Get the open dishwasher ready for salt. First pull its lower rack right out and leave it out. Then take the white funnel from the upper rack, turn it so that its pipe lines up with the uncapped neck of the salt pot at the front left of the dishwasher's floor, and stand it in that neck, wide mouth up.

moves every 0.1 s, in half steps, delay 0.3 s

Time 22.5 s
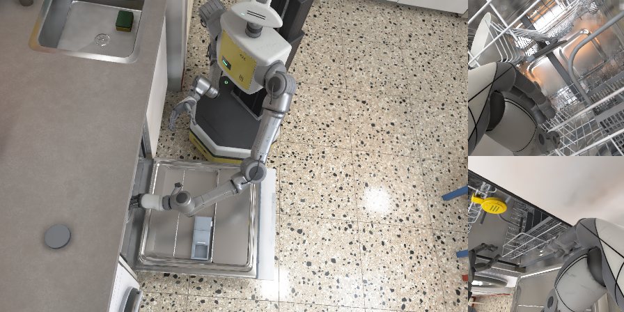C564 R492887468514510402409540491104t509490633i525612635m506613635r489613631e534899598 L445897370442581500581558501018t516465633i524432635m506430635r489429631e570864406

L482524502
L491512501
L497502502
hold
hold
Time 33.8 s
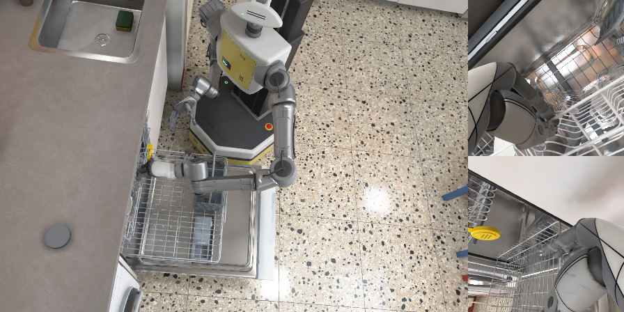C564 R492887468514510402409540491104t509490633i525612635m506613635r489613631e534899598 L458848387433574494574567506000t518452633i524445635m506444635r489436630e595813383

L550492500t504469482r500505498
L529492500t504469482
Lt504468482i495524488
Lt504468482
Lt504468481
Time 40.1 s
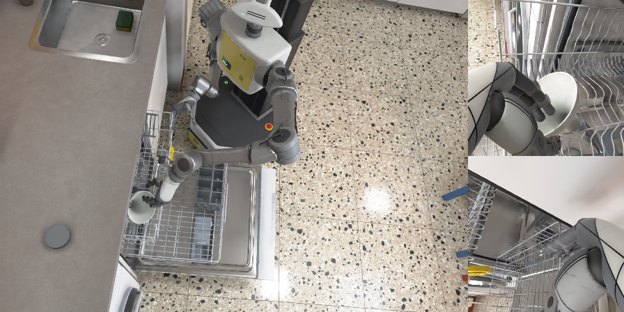C564 R492887468514510402409540491104t509490633i525612635m506613635r489613631e534900598 L463840366436573522505476597029t515472634i525427635m507426635r489426631e581770390

hold
hold
Lt500499500i500502500m500502500r500502500
Lt501496500i500505500m500505500r500505500
Li500505500m500505500r500505500
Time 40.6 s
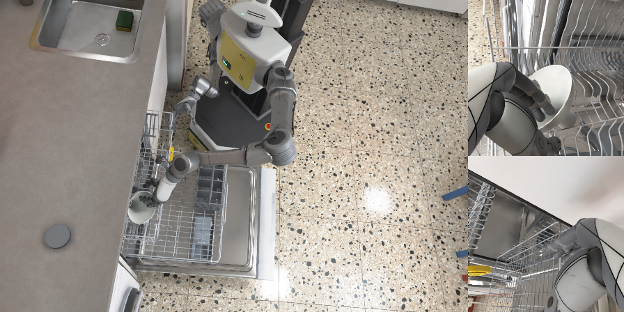C564 R492887468514510402409540491104t509490633i525612635m506613635r489613631e534899598 L460843367435573522506476597030t515472634i525426635m507426635r489426631e578772389

Lt501496500i500505500m500505500r500505500
Lt500497500i500505500m500505500r500505500
Lt500497500i500505500m500505500r500505500
Lt500497501i500506500m500505500r500505500
Lt501497501i500506500m500505500r500500499
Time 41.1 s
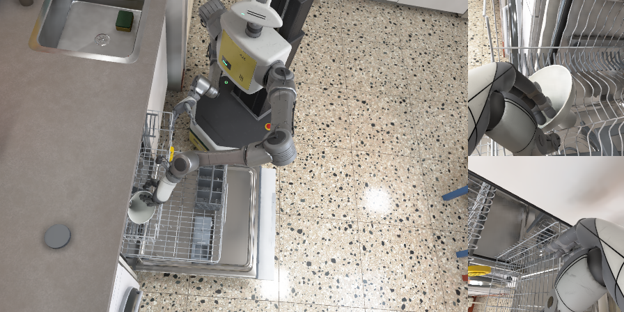C564 R492887468514510402409540491104t509490633i525612635m506613635r489613631e534899598 L460843367435573522505476597019t516467634i525433636m507432635r489432631e578772389

Lt501496500i500506500m500505500r500499500
Lt501494500i500506500m500505500r500499500
Lt501494500i500505500m500501500
Lt500497499i499503499m500502499r500501500
Lt501491496i499506497m500504497r500502499
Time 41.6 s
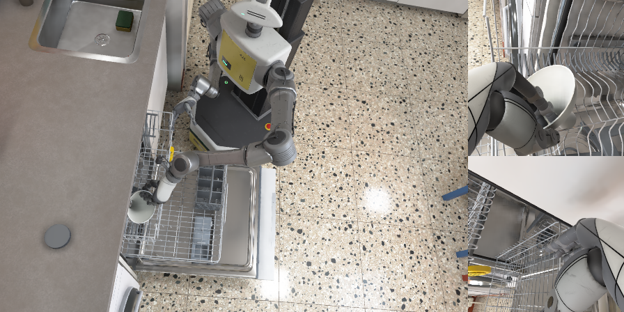C564 R492887468514510402409540491104t509490633i525612635m506613635r489613631e534899598 L460843366435573521505476597006t516463635i525441636m507440636r489433632e578772389

Lt502484494i498508496m499506497r500504499
L499494503t501486495i499503498m499504498r500503499
L503480505t501485495i499502498
L509462506t502483495i500503498
L513444508t501486495i500502498m500503499r500501500
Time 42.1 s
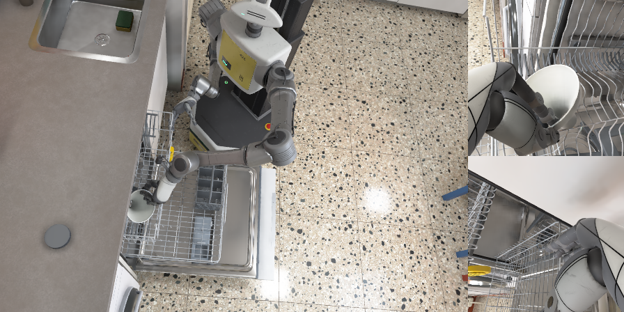C564 R492887468514510402409540491104t509490633i525612635m506613635r489613631e534899598 L460843366435573521505476597002t516462635i524447635m507441635r489434631e578772389

L516432509t501486495i500502498
L517424508499502498500t501485495i499503498e521454517
L518422509498504497500t501485495i499503498r500502499e521452520
L526430507490508492500t501484495i499504498m500503499r500503499e524458518
L532442500484514487500t501486495i500503498m500502499e526464517
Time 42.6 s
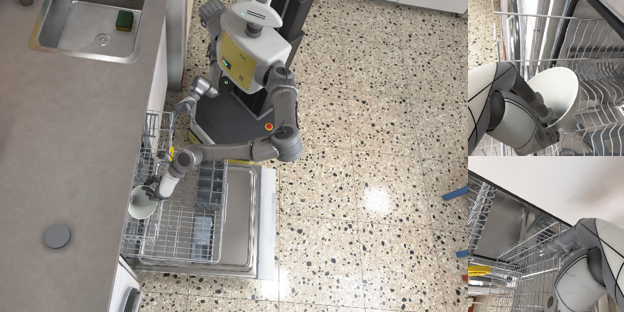C564 R492887468514510402409540491104t509490633i525612635m506613635r489613631e534899598 L463833367435573521505476597002t516462634i524446635m506442635r489435632e583766391

L532462498480518485500t501487495i500502498r500502499e522472514
L531480499478520481500t501486495i500502498m500501499
L529488497478520481500t501486496i500502498m500501500
L531488496478520481500t500486496i500502498
L531488496477522480500t500486496i499502498r500501500
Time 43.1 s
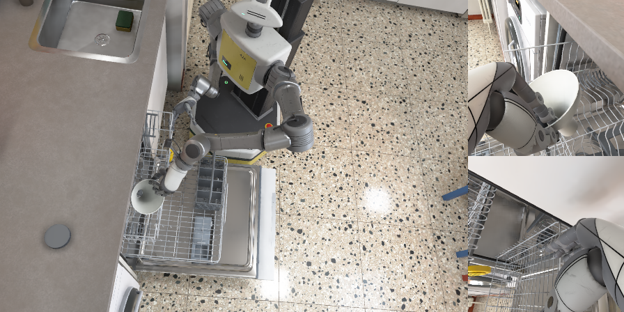C564 R492887468514510402409540491104t509490633i525612635m506613635r489613631e534899598 L471817368445581518515488598001t516462634i524446635m506443635r489435631e590755396

L531490499477522480500t500486495i499502498
L531490499476520482500t500486495i499502498r500502499
L531490499476520482500t500487496i500502498r500503499
L531490499478520481500t500487496i500502498
L529490497478520481500t500487496i500503498r500502499
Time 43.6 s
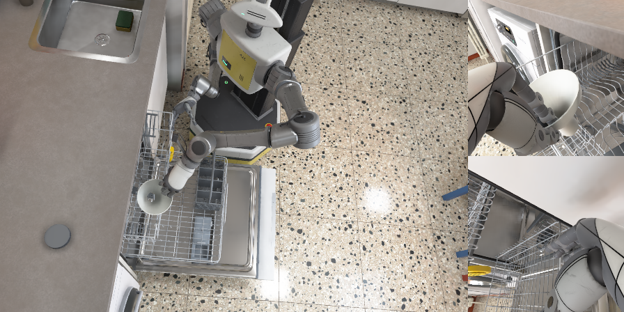C564 R492887468514510402409540491104t509490633i525612635m506613635r489613631e534899598 L480815366464593508534505594001t517462634i524446636m506442635r489434632e595752397

L531490499478520481500t500486495i500502498e521506498
L532492498478522481500t500486495i499502498
L539500490478522481500t500486496
L547512483482522481500t500487496i499502498
L555534468493516486500t500487496i500502498
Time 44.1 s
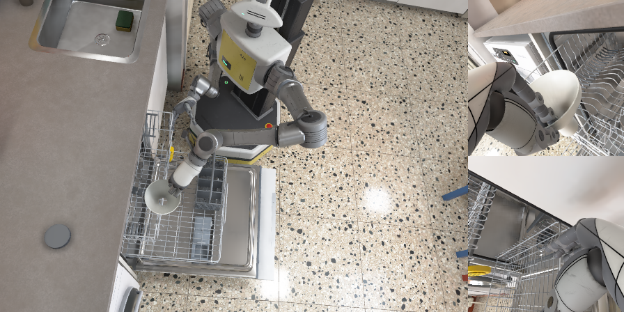C564 R492887468514510402409540491104t509490633i525612635m506613635r489613631e534899598 L490813364480598493553517583001t517462634i525446636m506442635r489434631e601752398

L561552454503512491500t500486495i500503498e544542487
L557558452510506493500t500487495i500502498
L549554458511504495500t500485495i499503498
L535540469509502496500t500483494i499504497
L524524479506500498500t500481494i499505497m500502499
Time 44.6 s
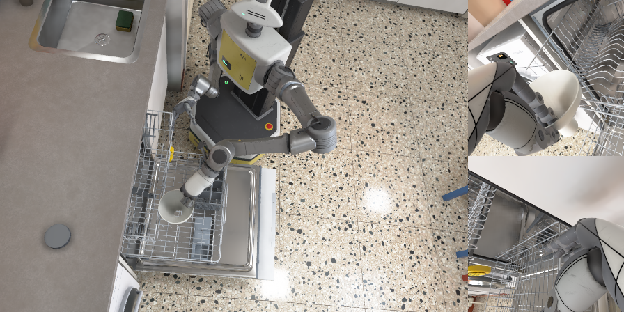C564 R492887468514510402409540491104t509490633i525612635m506613635r489613631e534899598 L504822355492599488567515572001t517462634i524446636m506442635r489434631e611757397

L512510492t500483494i499508496
L504500499500500500500t499491497i499508497m500502499
Lt498491497
Lt498491497
L499498503t499490497i498507497
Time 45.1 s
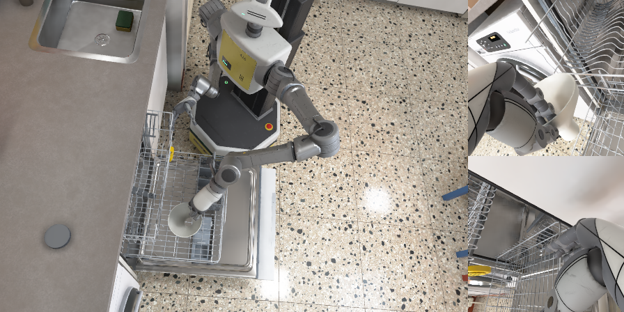C564 R492887468514510402409540491104t509490633i525612635m506613635r489613631e534899598 L511830348494600494569509572001t517459633i525442636m507442636r489434631e615762396

R501506502e499506498 L499504503t499490497e497506499
R501516502e499518498 L499514503t499490497e497516499
R500528500e499532498 L501526502t498490496e497530499
R498538501e501540497 L501538502t498490496e499540498
R499548503e503542501 L499546503t498490497e499546498
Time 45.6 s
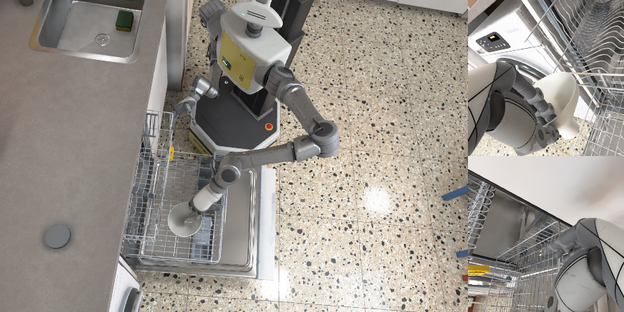C564 R492888468514510402409540491104t509490633i525612635m506613635r489613631e534900598 L511831349494600494569509572001t517460634i525443636m507442635r489434631e615762396

R501552502e504542502 L499550503t498490497e496546498
R501546502e503542501 L499546503t498490497e497544499
R501540502e501542497 L501540502t498490497e499544498
R501540502e499542498 L501538502t498490497e499542498
R500542500e499542498 L501538502t498490497e499542498
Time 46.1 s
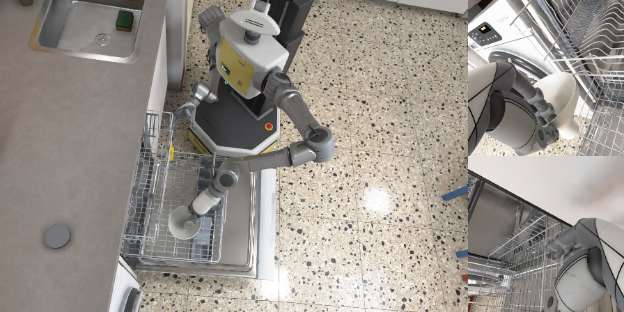C564 R492900468514510402409540491104t509490633i525612635m506613635r489613631e535910598 L511844349494600494569509572001t517460634i525443636m507442635r489434631e615773395

R498538501e499542498 L499536503t498490497e497540499
R499536503e499542498 L499536503t498490497e498540501
R501540502e500542500 L499538503t498490497e497542499
R501542502e499542498 L501540502t498490497e499544498
R500540500e499542498 L501540502t498490497e499544498
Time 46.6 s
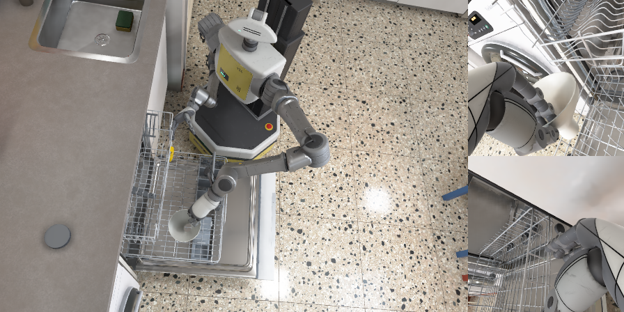C564 R492911468514510402409540491104t509490633i525612635m506613635r489613631e535921598 L511855349494600494569509572001t517460634i525443636m507442635r489434631e615784395

R500540500e499542498 L501536502t497490497m500501500e499542498
R500538500e499542498 L498534501t497490497e497540499
R499538503e497542499 L498536501t497490496e497540499
R499532503e496542498 L499532503t497490496m500502499e498538501
R501524502e493540497 L501522502t497490497e501532502
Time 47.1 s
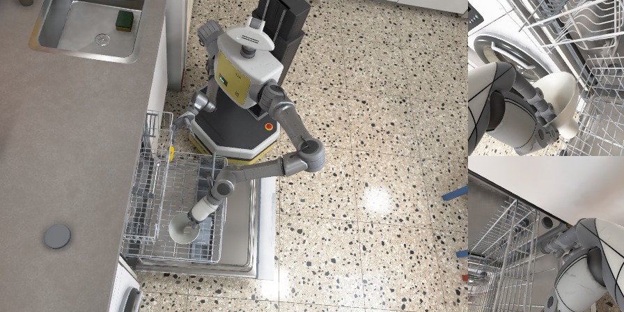C564 R492921468514510402409540491104t509490633i525612635m506613635r489613631e535932598 L511865349494600494569509572001t517460634i525443636m507442635r489434631e615796395

R500510500e495522496 L501508502t497490497e501518502
Re499506498 Lt497490497
Lt497490497
Lt497490497
Lt497490497
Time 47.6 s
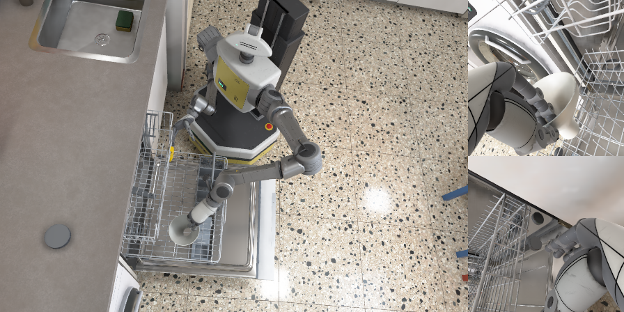C564 R492929468514510402409540491104t509490633i525612635m506613635r489613631e534942597 L511872349494600494569509572001t517460634i525443636m507442635r489434631e615804396

Lt497490496
L487500502t497490496
L466500503t497490497
L443502505t497490497
L425504507t497490497
L418504507t497490496
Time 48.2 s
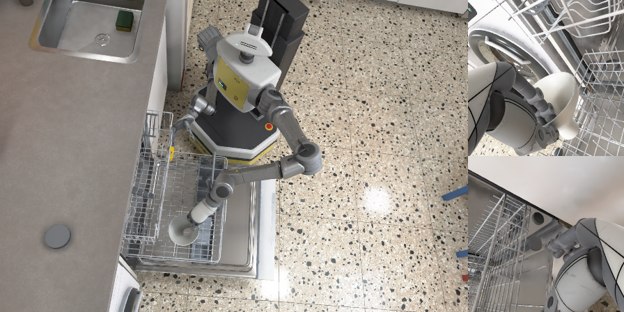C564 R492929468514510402409540491104t509490633i525612635m506613635r489613631e534942597 L511872349494600494569509572001t517460634i525443636m507442635r489434631e614804395

L418502507t497488496i499508497r500503499e417494495
L427500506t497486495i498509496
L441498506t497485495i498510496m500503499
L441498506t497486495
L430498506t497485495
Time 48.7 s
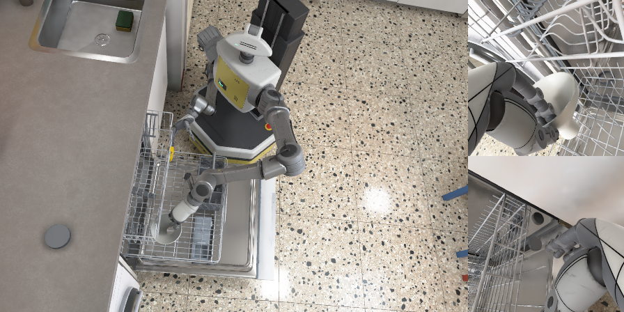C564 R492929468514510402409540491104t509490633i525612635m506613635r489613631e534942597 L491874350494600494569508572001t517460634i525443636m507442635r489434631e595803393

L422498506497502499500t497485495i498509497
R501500502 L421496508t497485495m499502499
L421496508t497486495e416506515
L419496509t497486495i499509496e416508518
R498498501 L421496508t497486495r500503499e419514519
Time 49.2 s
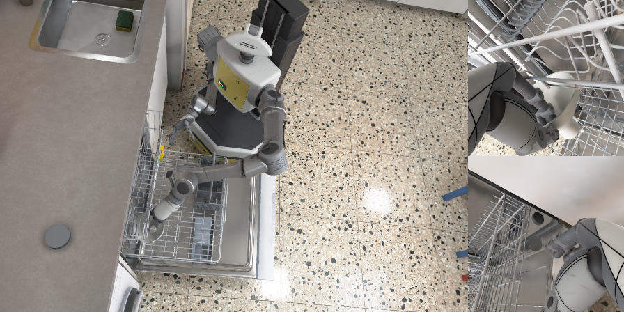C564 R492929468514510402409540491104t509490633i525612635m506613635r489613631e534942597 L475874351494600494569508572001t517460634i525444635m507442635r489434631e578804394

L421498508t496486495e418520521
L431498508t496486495
L442496507t496486495
L457496505t496486495
L469496504t496486495
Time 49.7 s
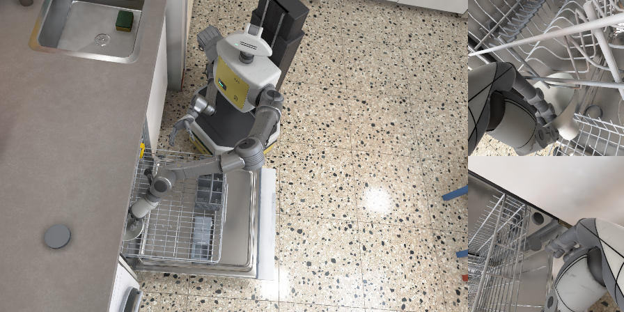C564 R492929468514510402409540491104t509490633i525612635m506613635r489613631e534942597 L452874352494600494569508572001t517460634i525444636m506442635r489434631e557807398

L479500502t496487496
L487504502497500502500t496487496i498508497
L501512497495500503500t496486495
L512516497493500504500t496485495
L513514498495500503500t495489496i498507497m500502499
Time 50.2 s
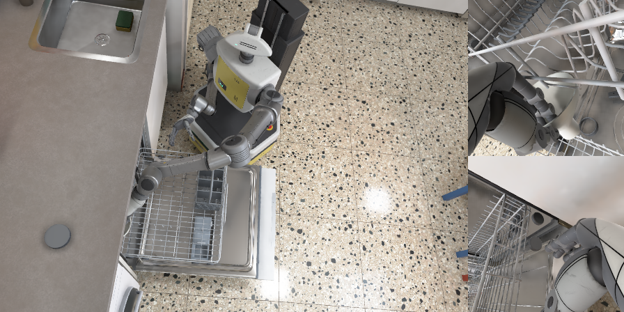C564 R492929468514510402409540491104t509490633i525612635m506613635r489613631e534942597 L441874353494600494569509572001t517460634i525444636m506442635r489434631e546811402

Lt495491497m500501499
Lt495491497i499507497
Lt496491497
Lt496491497
Lt496490497
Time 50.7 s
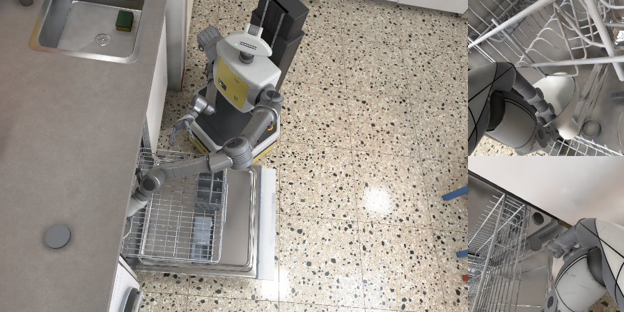C564 R492929468514510402409540491104t509490633i525612635m506613635r489613631e534942597 L442878352491599490569514571001t517460634i525443636m506442635r489435631e548812400

Lt496490497
L503498501t496490497m500501500
Lt496490497
Lt496490497
Lt496490497
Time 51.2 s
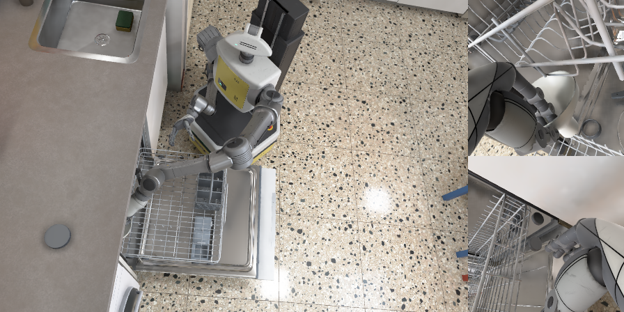C564 R492929468514510402409540491104t509490633i525612635m506613635r489613631e534942597 L442878352491599490569513571002t517460634i525443635m506442635r489435631e548812400

Lt496490497
Lt496490497
Lt496490496
L501496502499500503500t496490496
L500498500504498507500t495490497
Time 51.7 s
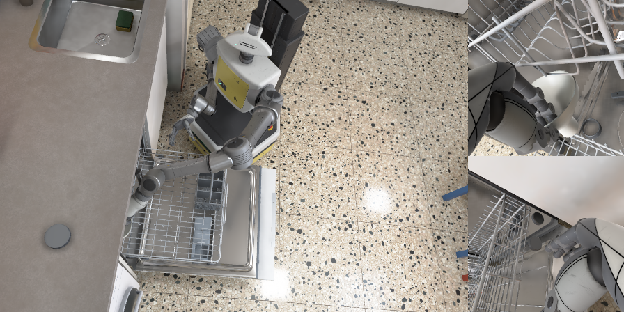C564 R492929468514510402409540491104t509490633i525612635m506613635r489613631e534942597 L442878352491599490569513571002t517460634i525443635m506442635r489435631e549812400

L501502497508498512500t496490497
L499504496511498512500t496490497e512510492
L501504497512498514500t496490497
L501502497513498515500t496490497
L501502494513498515500t496490497
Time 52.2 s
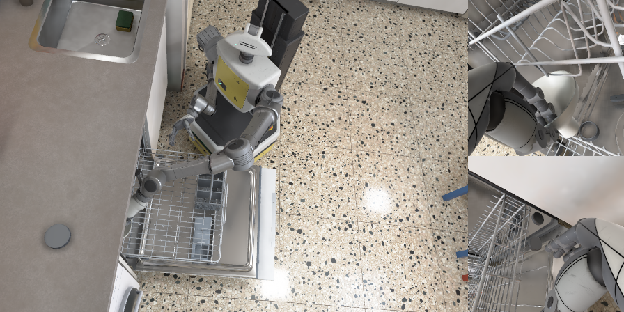C564 R492929468514510402409540491104t509490633i525612635m506613635r489613631e534942597 L442878352487599493567514572002t517460634i525443635m506442635r489435631e550813399

L499502496511496517500t496490497
L499504496511496517500t496490496
L499506496513496515500t495490496
L497510495513498515500t495490497
L494520494512498514500t496490497e498524494
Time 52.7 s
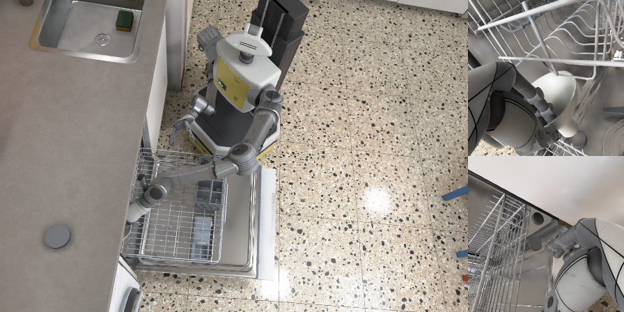C564 R492929468514510402409540491104t509490633i525612635m506613635r489613631e534942597 L441879351473596503564515576002t517460634i525443635m506442635r489435631e554816396

L488528493511498512500t496490497i498506498
L481538496507500510500t496490497
L474544498500502507500t496490497
L469544501493504500500t495489496i499508497
L468536502487506495500t495490496
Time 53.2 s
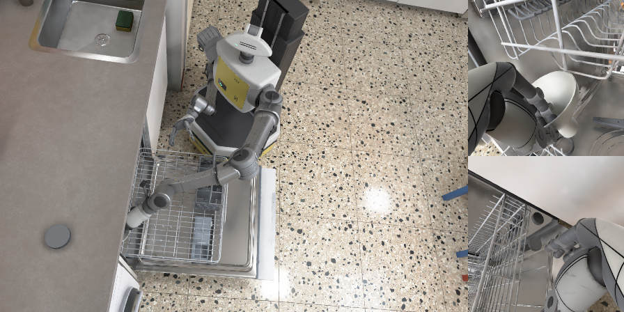C564 R492929468514510402409540491104t509490633i525612635m506613635r489613631e534942597 L439884350461591514560514579002t517460634i525443635m506442635r489435631e555822393

L469528501484506494500t495488496m500502499
L472524502483504492500t496486495i498509496
L472526502481504489500t496486495
L472528502477502487500t496486495i498508497
L475528502476502485500t496485495r500503499
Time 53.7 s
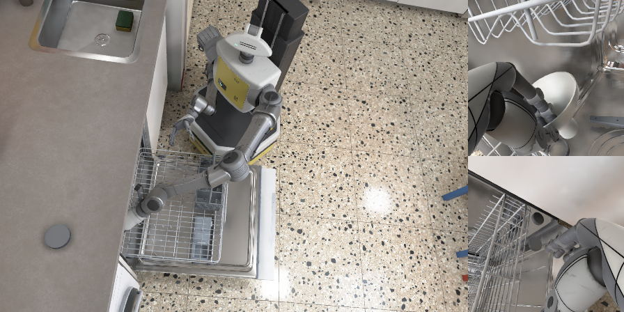C564 R492929468514510402409540491104t509490633i525612635m506613635r489613631e534942597 L432895349462592510563518576002t517460634i525443636m506442635r489435631e547832395

L479528502477502484500t496485494i498509496e448522530
L484528501478502486500t496486495
L487526502478500486500t495486495
L492528498480500485500t495489496i499507497
L494526499481502486500t495489497m500501500
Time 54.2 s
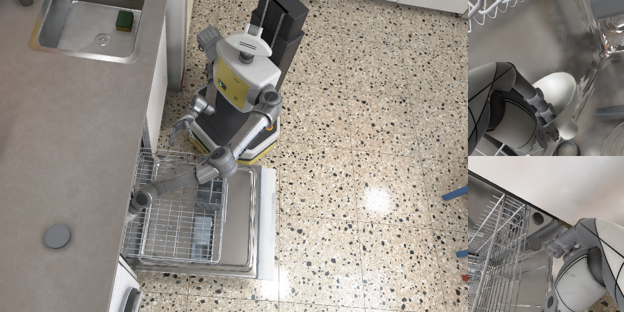C564 R492929468514510402409540491104t509490633i525612635m506613635r489613631e534942597 L425904348475596492568524569001t517460634i525443636m506442635r489435631e535838402

L499526498484500487500t495490497
L499528498485498488500t496490497i498506498r500502499
L499530498487494492500t496490496
L501530497491492494500t496490497
L501524497495490496500t495490497
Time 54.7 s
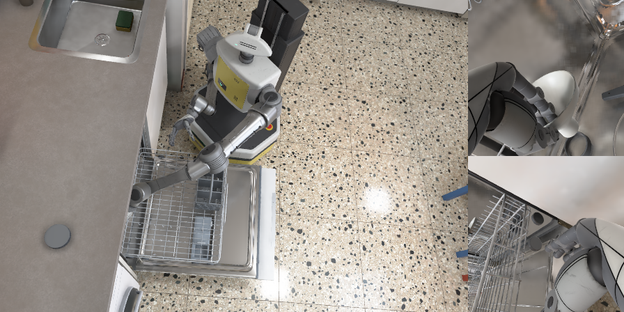C564 R492929468514510402409540491104t509490633i525612635m506613635r489613631e534942597 L423912347488596475572526564002t517460634i526444635m507442636r489435631e527845408

L502518499497488499500t495490497
L503514501498488501500t495490496
L501508502498490501500t495490496
L501504502t495490496
Lt495490497
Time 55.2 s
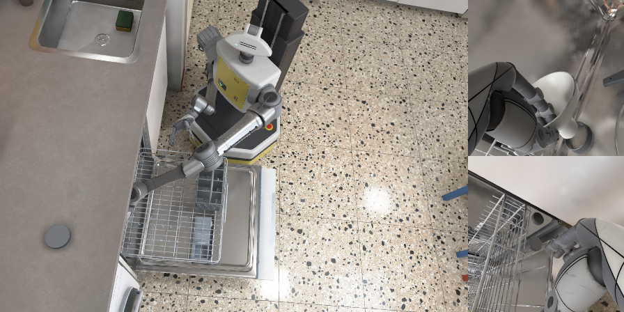C564 R492929468514510402409540491104t509490633i525612635m506613635r489613631e534942597 L423919346495595468568526568002t517460634i525443636m507442636r489435631e522853414

Lt496490497
Lt496490497
L501498502t496490497
L501504502501498502500t496490497
L501512502t496490497
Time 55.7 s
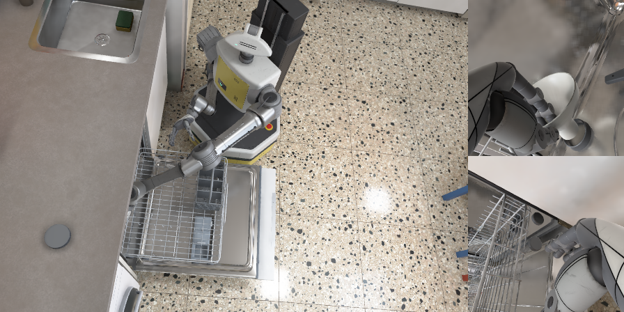C564 R492929468514510402409540491104t509490633i525612635m506613635r489613631e534942597 L423921346496595468565527571002t517460634i525443636m507442636r489435631e520856416

L502514503499498503500t496490496
L504512502498498504500t496490496
L504514502499498503500t496490496
L503514501499498503500t496490497
L501512502499498503500t496490497
